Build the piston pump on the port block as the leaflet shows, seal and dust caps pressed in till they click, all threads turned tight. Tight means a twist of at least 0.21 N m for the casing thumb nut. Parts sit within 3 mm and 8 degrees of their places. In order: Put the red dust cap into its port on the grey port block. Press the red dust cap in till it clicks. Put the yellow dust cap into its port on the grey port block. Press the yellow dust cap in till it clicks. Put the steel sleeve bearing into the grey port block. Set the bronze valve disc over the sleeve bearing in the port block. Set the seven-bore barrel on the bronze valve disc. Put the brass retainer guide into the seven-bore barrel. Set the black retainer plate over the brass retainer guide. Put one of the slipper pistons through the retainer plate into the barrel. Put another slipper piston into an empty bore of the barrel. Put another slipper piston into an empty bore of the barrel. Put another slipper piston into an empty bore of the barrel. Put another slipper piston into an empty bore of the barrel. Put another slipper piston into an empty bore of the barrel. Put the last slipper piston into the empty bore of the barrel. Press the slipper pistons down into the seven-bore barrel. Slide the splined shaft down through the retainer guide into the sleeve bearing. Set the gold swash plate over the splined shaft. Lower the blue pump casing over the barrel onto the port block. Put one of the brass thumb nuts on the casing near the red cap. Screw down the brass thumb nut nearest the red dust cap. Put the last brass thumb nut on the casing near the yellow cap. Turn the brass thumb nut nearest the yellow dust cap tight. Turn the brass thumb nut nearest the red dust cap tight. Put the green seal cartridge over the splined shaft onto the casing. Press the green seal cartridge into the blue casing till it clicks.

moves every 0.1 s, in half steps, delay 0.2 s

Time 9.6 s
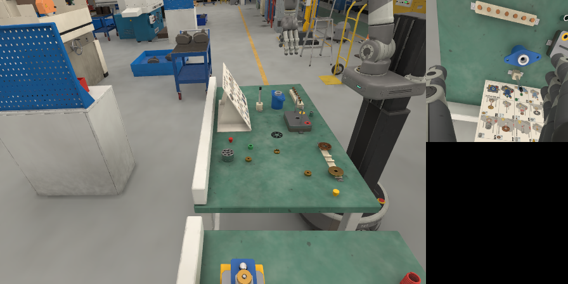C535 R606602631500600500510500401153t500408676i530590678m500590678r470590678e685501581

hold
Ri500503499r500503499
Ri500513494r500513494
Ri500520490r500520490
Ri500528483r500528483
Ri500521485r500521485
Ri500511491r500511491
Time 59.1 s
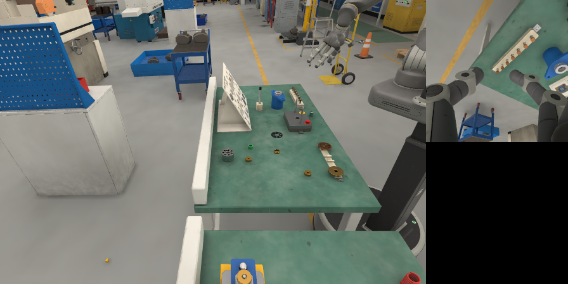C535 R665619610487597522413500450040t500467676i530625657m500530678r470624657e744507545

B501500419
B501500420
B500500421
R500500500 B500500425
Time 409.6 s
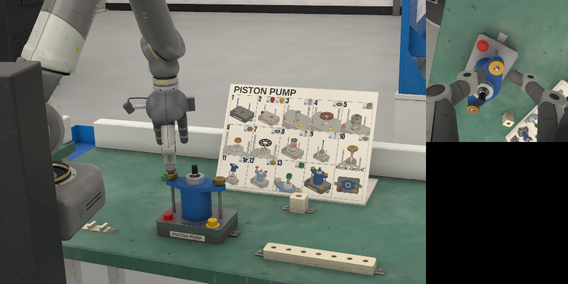C518 R469642653501600500499500600035t500470676i530624657m500528678r470624657e449502584

Ri500501500
hold
R500504500
R501516502
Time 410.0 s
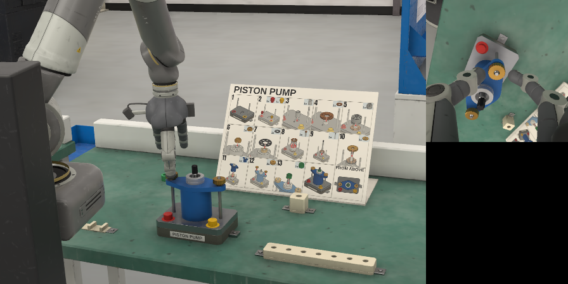C518 R468643653501600500499500600035t500469676i530625656m500528678r470624657e451503586

R501522502
R501514502
hold
hold
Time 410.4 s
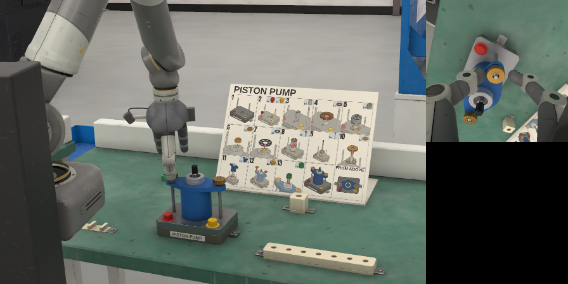C518 R468647653500600500500500600036t500469676i530625657m500528678r470624657e453505587

hold
Rt500505500m500496500
hold
Rt500505500m500496500
Rt500499500m500496500
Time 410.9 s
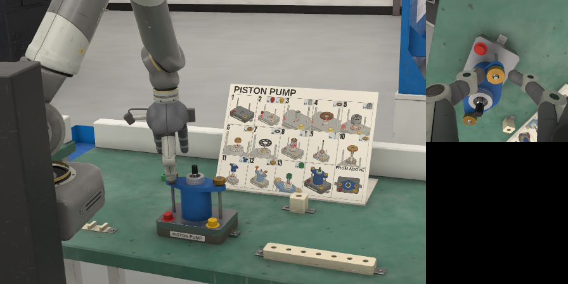C518 R469647653501600500500500600034t500470676i530625657m500527678r470624657e453505588

R500500500t500499500m500496500
Rm500499500
Rt500511497i500498501m500488496r500498501
Rt500524491i500495504m500470486r500494505
Rt500533485i500493506m500455474r500493506
Rt500533485i500492506m500454473r500492506
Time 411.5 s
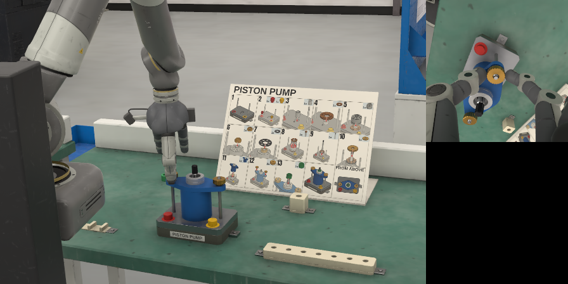C518 R469647653501600500500500600027t500472676i530624658m500522678r470624658e453505587

R503500501500506500500i500492506m500453473r500492506
R503500501500528500500t500532485i500492506m500454473r500492506
R503500501502546499500i500492505r500492505
R500500500502552499500i500492505m500455474r500492505
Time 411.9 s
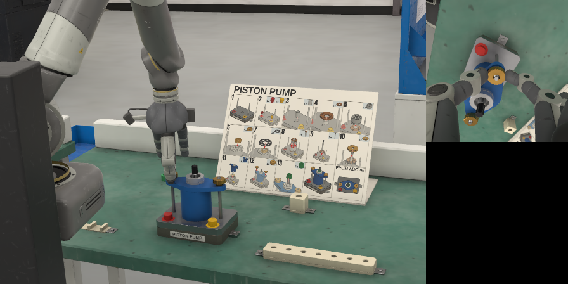C518 R468647653500600499502501600023t500475675i530615665m500521677r470614665e453505588

R500500500500554500500t500530487i500492505m500457476r500492505
R503500501500556500500t500527488i500492505m500460479r500492505
R502498499500556500500t500530487i500492505m500456476r500492504
R500498500500556500500t500532485i500493503m500454473r500495502e493498503
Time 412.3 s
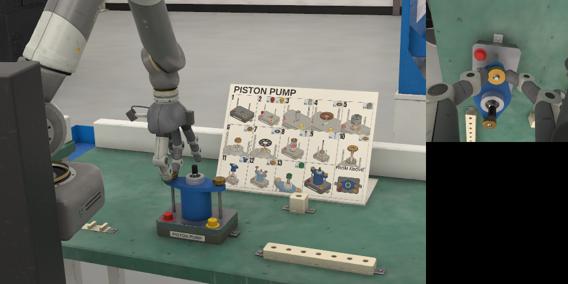C518 R469647653500600500539500592023t500475675i530606671m500521677r470605671e450504590

R502500499500548500500i500496502r500497501
R502500499500528500500i500498501r500497501
Ri500498501
hold
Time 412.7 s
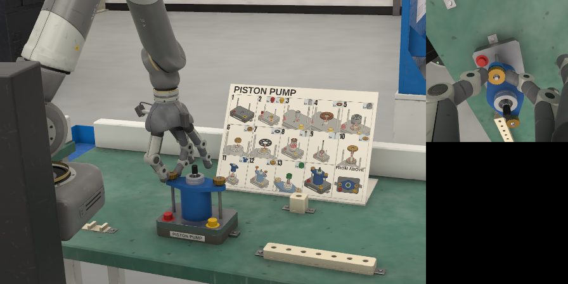C518 R469647653500600500571500570022t500475675i530597675m500521677r470597675e448503591

hold
Rt500521492m500468485
Rt500505499i500501500m500492498
Rt500499500m500501500
Rt500498500m500502500
Rt500498500m500502500
hold
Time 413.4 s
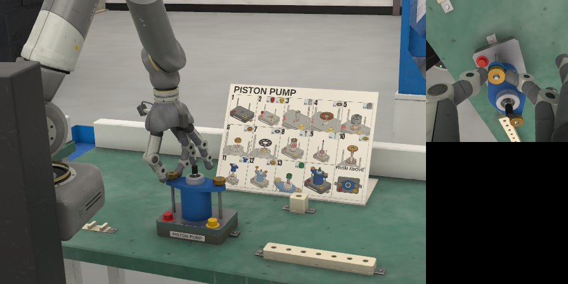C518 R469647653500600500574500568025t500474676i530596676m500522678r470595676e448503591

Rt500499499
R500500500
Rm500501500
R500496500
R500494500500488500500
R500494500500448500500t500501500i500503498m500501500r500504498
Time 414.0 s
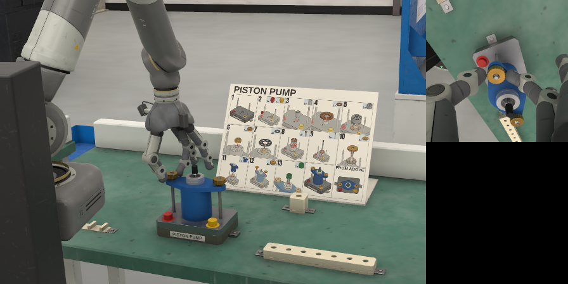C518 R469647653500600500574500567030t500471675i530596676m500524677r470595676e448503591

R500496500500410500500i500514492m500502500r500515492
R500504500500396500500t500500501i500521487r500520488
R500510500500408500500i500519487r500519488
R500506500500448500500i500512491r500512492e523508493
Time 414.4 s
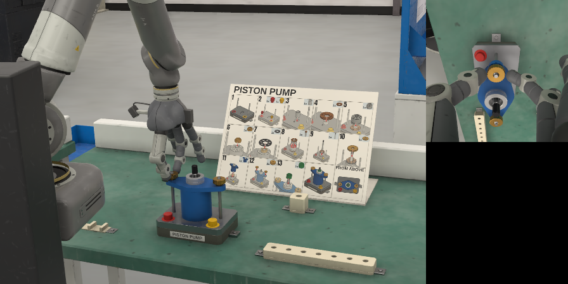C518 R469646653501600500535500594031t500472675i530605672m500525677r470604672e449503589

Rr500507495
hold
Ri500502499r500502498
Rt500505500i500504496m500496501r500505496
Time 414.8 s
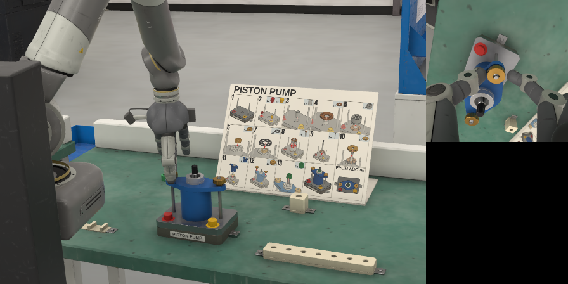C518 R469647653500600500503500600032t500471676i530620661m500526677r470620661e453505587

R500500500
Rt500500501i500503497m500496500
Rt500499500m500498500
Rt500510497i500499501m500486495r500498501
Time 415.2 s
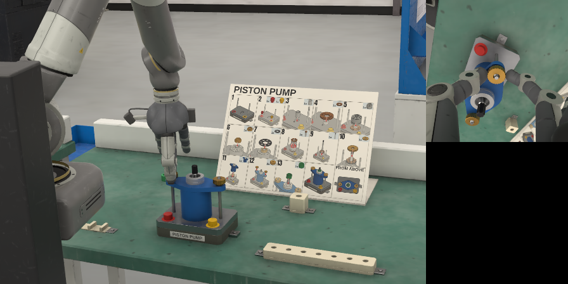C518 R469647653500600500503500600027t500473676i530623658m500524678r470625657e453505588

Rt500523491i500495504m500468486r500495504
Rt500534484i500493506m500455474r500493506
Rt500534484i500492506m500454473r500492506
R500500500500506500500t500534484i500492506m500454473r500492506
R501498502500524500500i500492506r500492506
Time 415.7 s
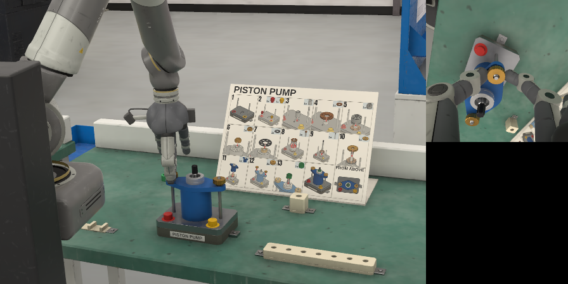C518 R469647653500600500504500600023t500474676i530620660m500521678r470621660e453505588

R501498502500542500500i500492505r500492505
R500498500500550500500i500492505r500492505
R500498500500552500500i500492505r500492505
R501498502500552500500i500492505r500492505
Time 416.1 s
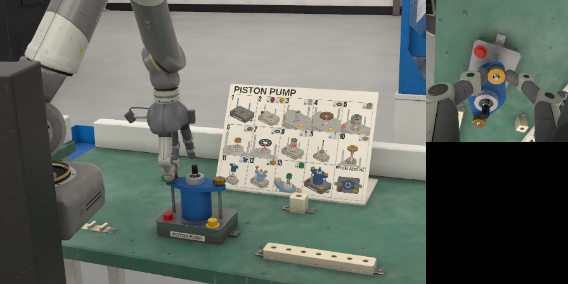C518 R469647653500600500520500598023t500475676i530611667m500521677r470611668e452504589

R501498502500552500500i500492504r500492505
R500498500500550500500i500491504r500494503
R502500499500544500500
R506500498499526498500
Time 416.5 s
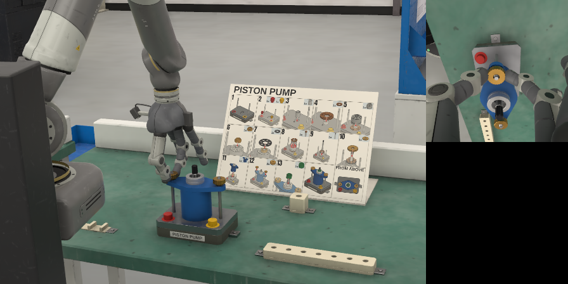C518 R468647653500600500556500583023t500475675i530601673m500521677r470601674e449503591

Rm500454473r500498501
R507500495500504500500
hold
hold
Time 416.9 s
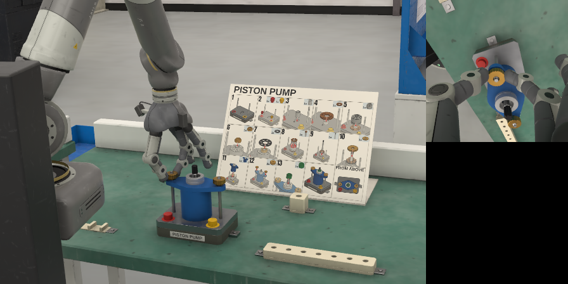C518 R468647654501600500571499570022t500476675i530595676m500520677r470597675e447503592

R502500499500500500500
hold
hold
hold
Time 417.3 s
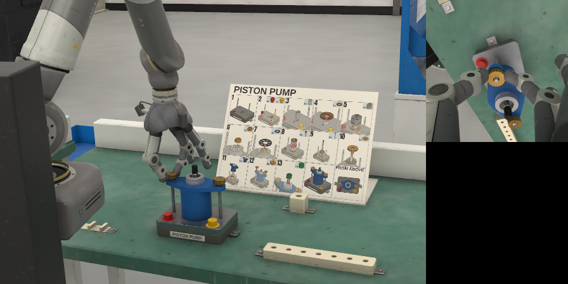C518 R468647654500600501571499570021t500476675i530595676m500520677r470596676e447503592

R500500500500500500500
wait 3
R502500499t500528487m500460478r500499500
R504500498t500512496m500482493
R507500495498502501500t500499500m500500501r500501500
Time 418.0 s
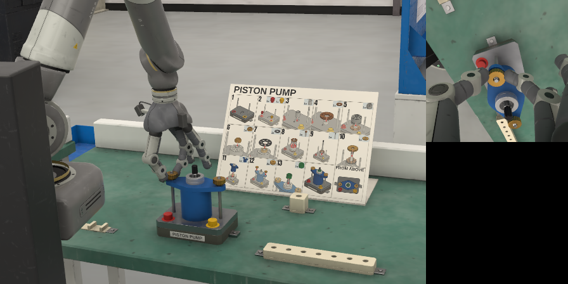C518 R468647654501600501571499570021t500476675i530595676m500520677r470596676e447503592

R509500494t500498500m500502500r500501500
R507500495t500498500m500503500
Rt500497500m500504500
Rt500496500i500512494m500506500r500512493
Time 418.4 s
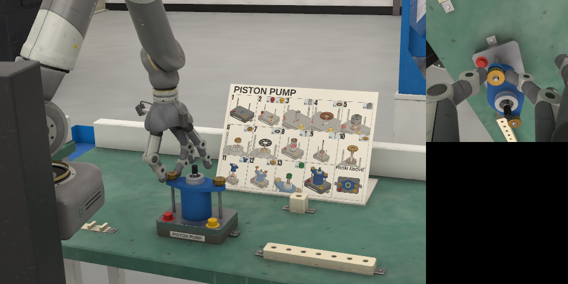C518 R468647653500600500571499570027t500473676i530595676m500522678r470596676e447503591

Rt500496500i500520489m500506500r500520488
Rt500498500m500505500r500520487
Rt500500499i500514490m500501500r500515489
Rt500501500i500511491r500510492
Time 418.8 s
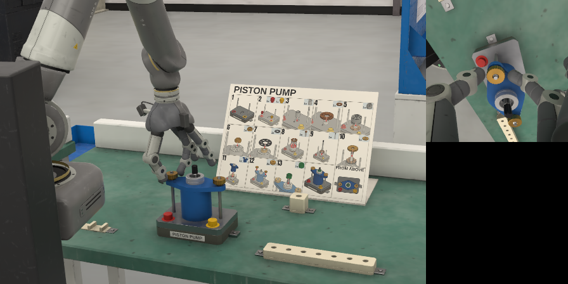C518 R469647653500600500572499570037t500469676i530609668m500528678r470610668e447503591

Ri500509493r500507494
Ri500505496
Ri500503498r500503498
hold
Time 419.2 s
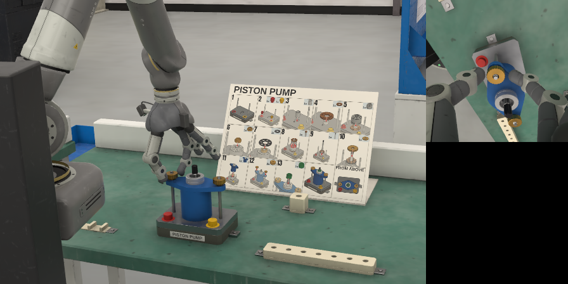C518 R469647653500600500572500570036t500469676i530623658m500529678r470623659e447503591

Ri500501499
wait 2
R500498500500466500500t500501500m500499500
R500498500500430500500t500506498i500497503m500492498r500498502
R500500500500418500500t500503499i500500501m500497499r500499500
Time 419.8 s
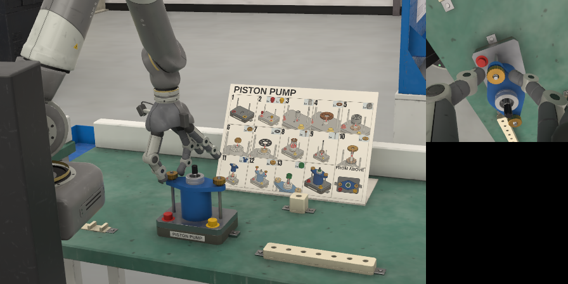C518 R469647653500600500569500572036t500469676i530624657m500529678r470625657e447503591

R500502500498424501500t500507498i500496504m500490497r500497503
R500502500500454500500t500499501i500501499m500503501r500501499
R501500502500484500500t500498501m500504502r500504496
R500500500t500497501i500504496m500505502r500503497
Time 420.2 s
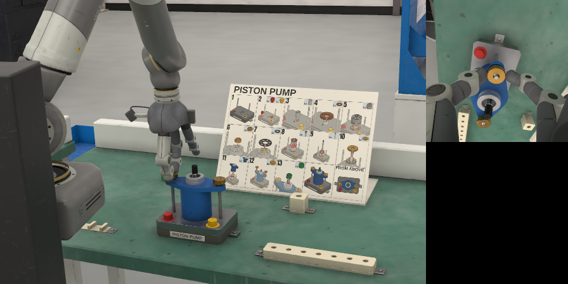C518 R469647653500600500520500598027t500473675i530622660m500523676r470621660e451504589

Rt500498501i500504496
R500500500
Rt500501500i500505496m500499500
Rt500506500i500503497m500495500
hold
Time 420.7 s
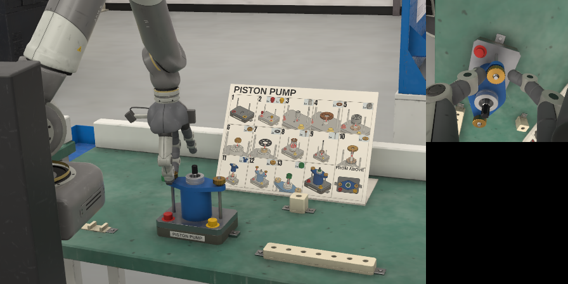C518 R469647653500600500517500599034t500470676i530621660m500527678r470625657e451504589

Rt500506500i500501499m500495500
Rt500500499m500495500
Rt500507498i500499501m500491497r500499501
Rt500520492i500494505m500472488r500494505
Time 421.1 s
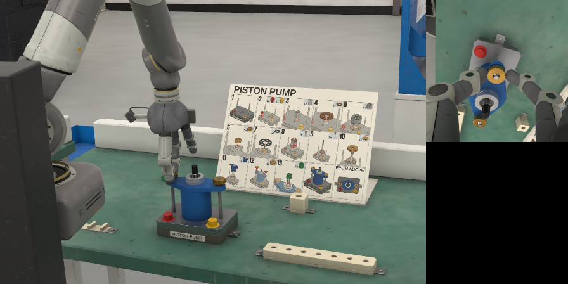C518 R469647653500600500517500599027t500474677i530625657m500523678r470625657e451504589

Rt500532485i500493506m500458476r500493506
Rt500535483i500492506m500454472r500492506
R500498500500510500500i500492506r500492506
R501498502500526500500i500492506m500454473r500492506
R501498502500538500500i500492505r500492505
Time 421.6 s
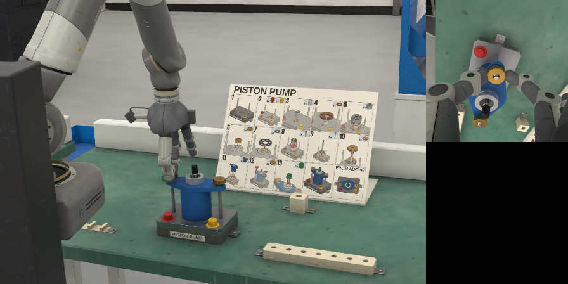C518 R469647653500600500517500599022t500475675i530618662m500521677r470618662e451504589

R501498502500544500500i500492505r500492505e493498503
R501498502500544500500i500492505r500492505
R501498502500544500500i500492505r500492505
R501498502499536498500i500492505r500492505
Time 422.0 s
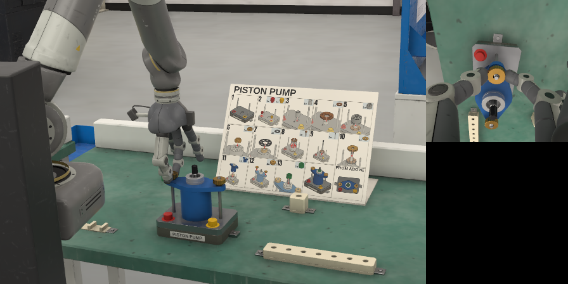C518 R469647653500600500541500591022t500475675i530608669m500521677r470608669e450504590

hold
R506500498500506500500
hold
hold
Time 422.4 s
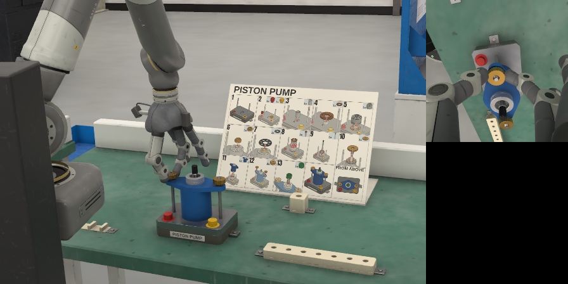C518 R468647653501600500560500580022t500475675i530599675m500521677r470599675e448503591

R500500500500500500500
hold
R502500499
hold
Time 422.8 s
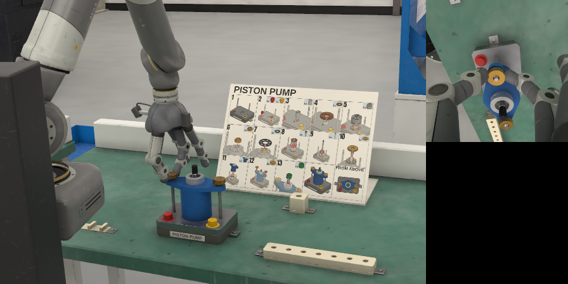C518 R468647653500600501560499580022t500475675i530598675m500521677r470598675e448503591

R500500500500500500500
hold
hold
hold
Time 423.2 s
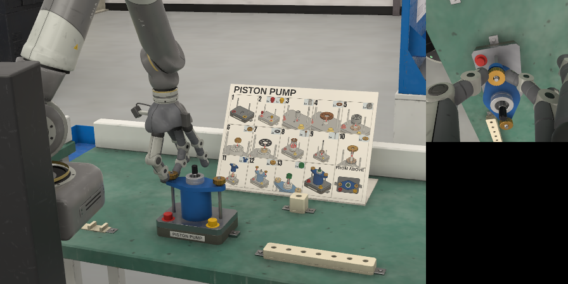C518 R468647653500600501559499580022t500476675i530598675m500521677r470598675e448503591

Rt500524490m500465483
R504500498498504501500t500507498m500489497
R506498498t500499500m500501500
R506498498498504501500t500498500m500502500
Rt500497500m500503500
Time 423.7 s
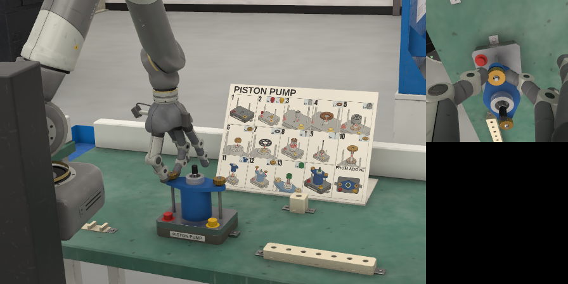C518 R468647653500600501560499580024t500475676i530598675m500522678r470598675e448503591

Rt500497500i500502499m500504500r500502499
Rt500494500i500514492m500507500r500514492
Ri500520487m500505500r500520487
Rt500497500i500518488r500518488
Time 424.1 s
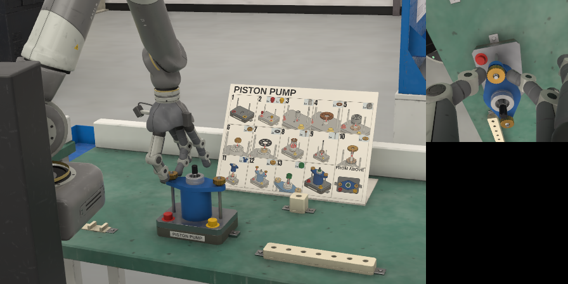C518 R469647653500600500561500579032t500471676i530599675m500526678r470599675e448503591

Ri500513490m500501500r500513490
Ri500508493r500508493
Rr500505495
Ri500503497r500503497
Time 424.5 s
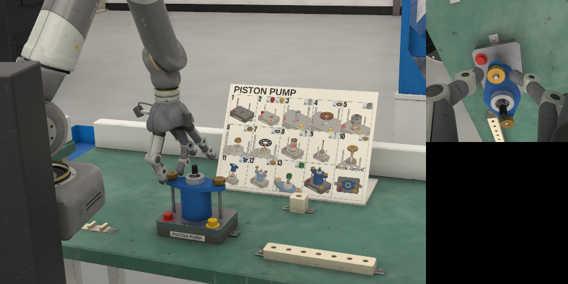C518 R469647653500600500561500579040t500467676i530621661m500530678r470621661e448503591

Ri500503497r500503497
R501494502r500503497
R499474503r500503497
R498456512i500503497r500503497
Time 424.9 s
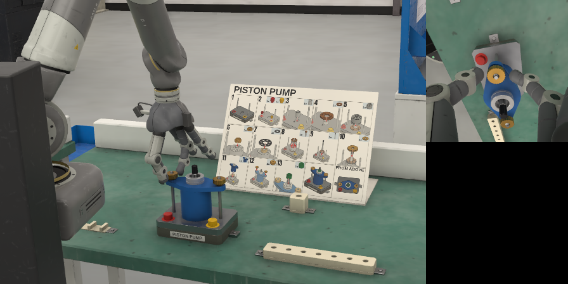C518 R469647653500600500561500579040t500467676i530620661m500530678r470620661e448503591

R495452541r500503497
R493460572i500503497r500503497
R493476594500498500500i500503497r500503497
R490492599i500506494
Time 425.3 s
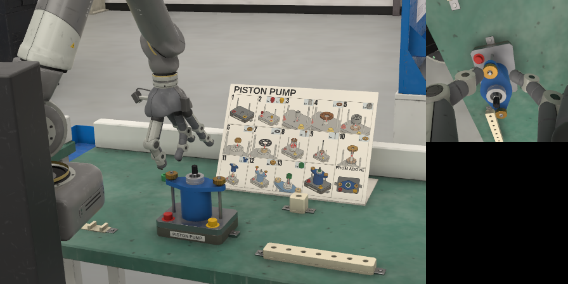C518 R468638659500600500561500579040t500467676i530618662m500530678r470617663e444501590

R489502601r500505496
R489510601500498500500e531542567
R489516601e530548568
R489520600502498499500r500505496e522550571
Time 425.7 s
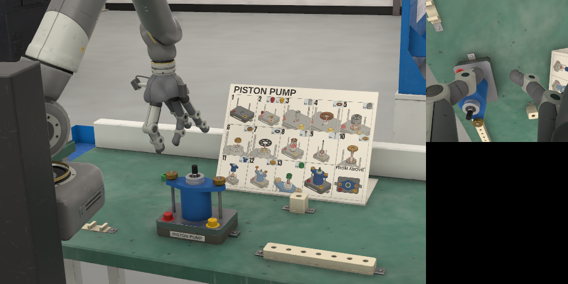C518 R466636681500600500561500580040t500467676i530618662m500530678r470617663e449507601

R488524598r500504496e514552572
R490530597e508558574
R491538594502498499500r500504496e506564573
R492542592r500503497e501568573
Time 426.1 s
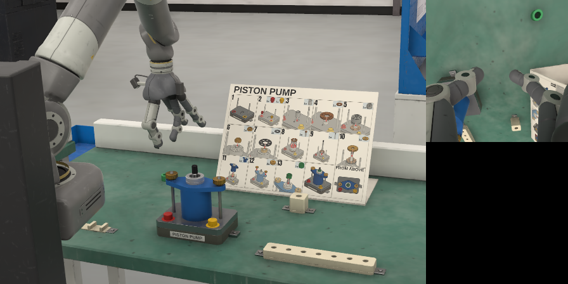C518 R463641703500600499560501580040t500467676i530619662m500530678r470621660e454519617

R492550587e498572570
R490558582e495576567
R493570572r500503497e492578561
R495574558e493576552
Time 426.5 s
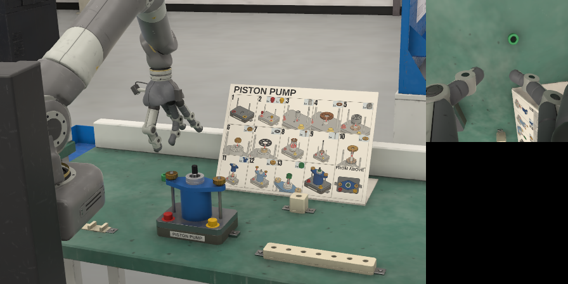C518 R461651723500600499559501581040t500467676i530619662m500530678r470620661e455534634

R497568536r500503497e497558536
R500552517r500503497e501538519
R502526506r500506494
R502508499502498499500
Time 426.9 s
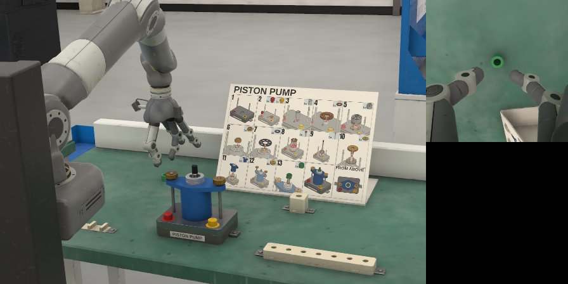C518 R460666733500600499559501581040t500467676i530619662m500530678r470618663e453551646

hold
hold
R497520499
R495540498
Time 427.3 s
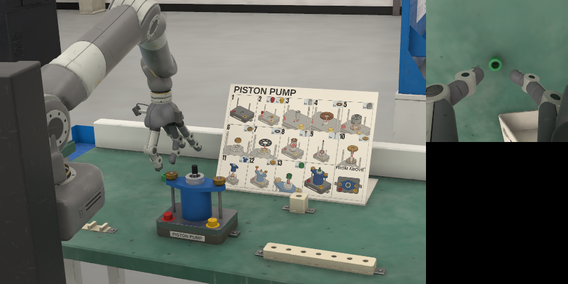C518 R460668734500600500558500581040t500467676i530619662m500530678r470619662e453553647

R497544497
R499534498
R500518500
R500506500
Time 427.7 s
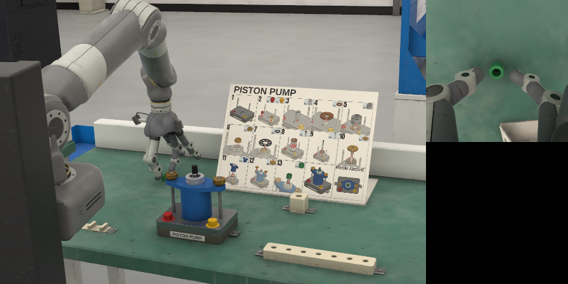C518 R459676733500600500558500581040t500467676i530619662m500530678r470619662e453556648

hold
hold
Rt500504500m500496500
Rt500505500m500495500
Rt500505500m500495500
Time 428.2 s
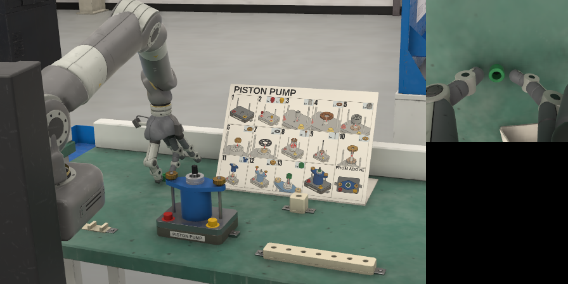C518 R459677733500600500558500581040t500467676i530619662m500530678r470619662e453558649

Rt500505500m500495500
Rt500505500m500495500
Rt500505500m500495500
Rt500505500m500495500
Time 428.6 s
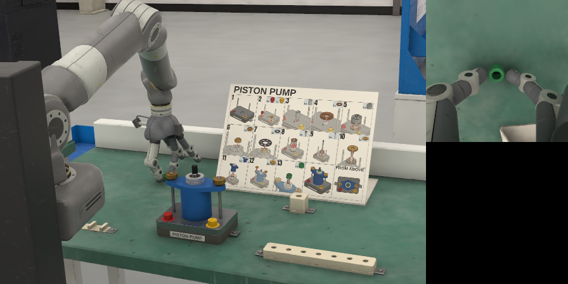C518 R459677733500600500558500581028t500473676i530619662m500524678r470619662e453558649

Rt500502500m500497499
Rt500506498i500503497m500489496r500503497
Rt500511495i500499501m500481492r500499501
R500496500t500513495i500496503m500480492r500496503
